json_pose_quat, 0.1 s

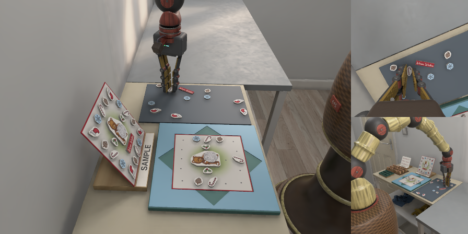R 728 -37 30, -1 0 -100, -95 31 1, 14. Camera 655 709 495, 6 -78 -63, -100 -8 0
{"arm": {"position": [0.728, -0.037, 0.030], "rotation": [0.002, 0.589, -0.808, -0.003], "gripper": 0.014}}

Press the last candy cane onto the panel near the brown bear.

{"arm": {"position": [0.726, -0.024, 0.047], "rotation": [-0.002, 0.617, -0.787, -0.003], "gripper": 0.009}}
